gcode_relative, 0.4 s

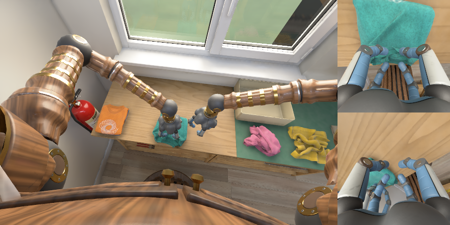R 481 -118 938, 0 11 -99, -100 0 0, 43, tips 0 -32 179, 31 0 179, 0 31 179, -31 0 179. L 437 53 909, 0 -3 -100, 70 -71 2, 49, tips 0 34 179, 34 0 178, 0 -34 179, -34 0 179. Base. Camera 102 9 1790, 46 7 -88, 15 -99 0

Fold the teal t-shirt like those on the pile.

T2 G91 G1 X4.9 Y-3.4 Z-19.8 A1.0 B-0.1 C0.0 S49.7
